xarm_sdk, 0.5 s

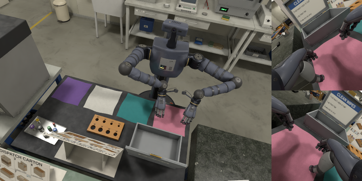R 459 28 853, 3 14 -99, 100 0 3, 66, tips 15 7 124, 21 87 125, 4 87 125, -12 88 122, -28 89 109. L 473 192 852, 0 -14 -99, -98 17 -3, 65, tips 15 -7 125, 21 -86 126, 4 -87 125, -12 -88 121, -28 -89 109. Base. Camera 1234 -109 2005, -63 -7 -77, -19 98 6
right.set_servo_cartesian([458.6, 27.7, 853.3, 178.5, -8.0, 90.0])
right.set_gripper_position(582)
right.move_thumb(14.9, 6.7, 124.4)
right.move_index(21.4, 87.4, 124.9)
right.move_middle(4.2, 87.4, 125.2)
right.move_ring(-12.0, 88.2, 121.5)
right.move_little(-27.8, 89.3, 109.2)
left.set_servo_cartesian([473.0, 192.3, 852.3, -178.5, -8.1, -100.1])
left.set_gripper_position(572)
left.move_thumb(15.1, -7.0, 124.6)
left.move_index(20.8, -86.2, 125.5)
left.move_middle(4.3, -87.0, 125.4)
left.move_ring(-12.0, -88.2, 121.4)
left.move_little(-27.9, -89.2, 109.2)
base.move(0.0, 0.0, 0.0)

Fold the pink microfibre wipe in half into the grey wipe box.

right.set_servo_cartesian([460.2, 26.4, 827.2, 178.5, -8.0, 90.0])
right.set_gripper_position(575)
right.move_thumb(14.9, 7.4, 124.4)
right.move_index(21.4, 87.2, 124.9)
right.move_middle(4.2, 87.9, 125.2)
right.move_ring(-12.1, 88.0, 121.5)
left.set_servo_cartesian([475.1, 191.4, 826.3, -178.5, -8.1, -100.0])
left.set_gripper_position(573)
left.move_thumb(15.3, -6.9, 124.8)
left.move_index(20.7, -86.4, 125.5)
left.move_middle(4.3, -87.2, 125.5)
left.move_ring(-12.1, -88.0, 121.4)
left.move_little(-27.9, -89.3, 109.5)
